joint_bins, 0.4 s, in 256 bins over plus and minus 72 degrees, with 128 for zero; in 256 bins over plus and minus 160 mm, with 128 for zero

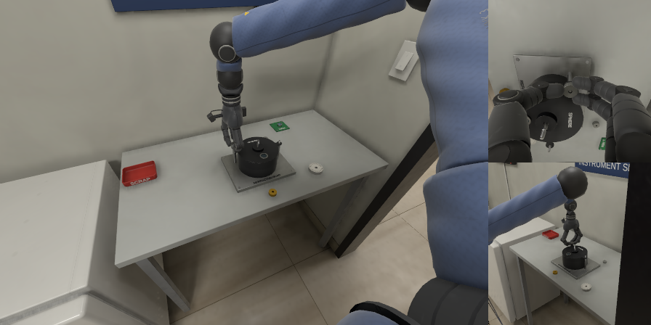R joints 120 29 -119 109 -69 20 159, 729 -124 101, -1 0 -100, 99 13 -1, 12, tips 0 -20 158, 15 13 160, -15 16 160. Torso joints 588. Base. Head -13 43. Camera 138 -24 569, 71 -17 -68, -23 -97 0

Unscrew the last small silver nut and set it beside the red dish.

133 126 121 128 134 130 56 0 128 128 128 128 128 128 128 128 128 128 128 128 128 128 128
